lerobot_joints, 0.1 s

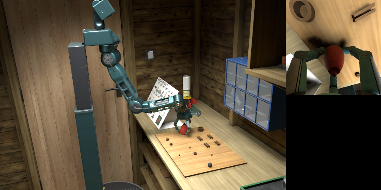R joints 25 19 87 34 -86 122, 506 -128 833, -1 0 -100, -80 -60 1, 51, tips 0 -33 152, 31 18 152, -28 16 151. Torso joints 700. Base. Camera -28 -1613 1627, 17 93 -32, 98 -20 -5
{"j1.pos": 24.7, "j2.pos": 19.5, "j3.pos": 86.8, "j4.pos": 34.4, "j5.pos": -85.8, "j6.pos": 122.4, "grip.pos": 34, "thumb_x.pos": 0.0, "thumb_y.pos": -32.6, "thumb_z.pos": 152.0, "index_x.pos": 30.7, "index_y.pos": 17.7, "index_z.pos": 151.9, "middle_x.pos": -28.3, "middle_y.pos": 16.3, "middle_z.pos": 151.4, "t1.pos": 700.5, "forward.pos": 0.0, "left.pos": 0.0, "turn_left.pos": 0.0}

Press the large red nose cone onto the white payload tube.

{"j1.pos": 24.6, "j2.pos": 19.7, "j3.pos": 87.5, "j4.pos": 34.3, "j5.pos": -86.5, "j6.pos": 123.0, "grip.pos": 24, "thumb_x.pos": 0.0, "thumb_y.pos": -17.3, "thumb_z.pos": 146.5, "index_x.pos": 10.9, "index_y.pos": 6.4, "index_z.pos": 144.2, "middle_x.pos": -10.5, "middle_y.pos": 6.0, "middle_z.pos": 144.1, "t1.pos": 700.5, "forward.pos": 0.0, "left.pos": 0.0, "turn_left.pos": 0.0}
